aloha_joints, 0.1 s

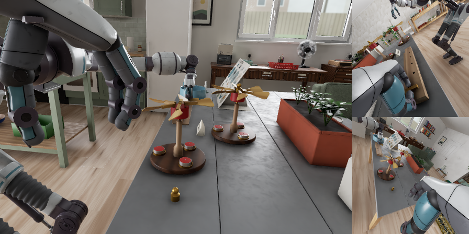R joints 140 91 -72 130 113 -77 -1, 498 -341 303, 0 0 -100, 71 71 0, 80, tips 21 8 153, 34 108 155, 9 108 155. L joints 65 80 -23 60 119 -102 -102, 558 767 29, 1 -6 -100, -14 99 -6, 5, tips 24 -41 133, 27 -77 135, 9 -54 93. Torso joints 286. Base. Camera 645 -588 406, -11 93 -34, 99 13 3
[1.131, 1.389, -0.401, 1.055, 2.070, -1.774, -1.787, 0.04, 0.024, -0.041, 0.133, 0.027, -0.077, 0.135, 0.009, -0.054, 0.093, 2.451, 1.581, -1.262, 2.265, 1.968, -1.348, -0.018, 0.67, 0.021, 0.008, 0.153, 0.034, 0.108, 0.155, 0.009, 0.108, 0.155, 0.286, 0.000, 0.000, 0.000]

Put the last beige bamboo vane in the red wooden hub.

[1.131, 1.385, -0.402, 1.052, 2.069, -1.774, -1.790, 0.00, 0.024, -0.045, 0.133, 0.027, -0.072, 0.135, 0.009, -0.055, 0.093, 2.451, 1.579, -1.262, 2.265, 1.967, -1.349, -0.017, 0.68, 0.021, 0.007, 0.153, 0.034, 0.109, 0.155, 0.009, 0.108, 0.155, 0.286, 0.000, 0.000, 0.000]
